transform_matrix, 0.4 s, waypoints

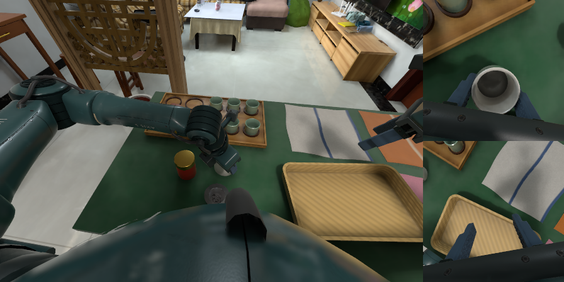R 409 -314 169, 24 24 -94, 70 -71 0, 65. L 387 12 29, 25 -22 -94, -65 -76 1, 61. Base. Head 8 50. Camera 106 11 458, 64 9 -76, 14 -99 0
right matrix: 0.671 0.701 0.241 0.409 0.660 -0.713 0.238 -0.314 0.338 0.000 -0.941 0.169; gripper: 0.065
left matrix: 0.719 -0.650 0.247 0.387 -0.613 -0.760 -0.218 0.012 0.329 0.005 -0.944 0.029; gripper: 0.061
base: 0.000 0.000 0.000
head: 0.140 0.871

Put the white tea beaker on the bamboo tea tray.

left matrix: 0.716 -0.650 0.254 0.387 -0.610 -0.760 -0.226 0.012 0.340 0.007 -0.940 0.054; gripper: 0.059
head: 0.139 0.868
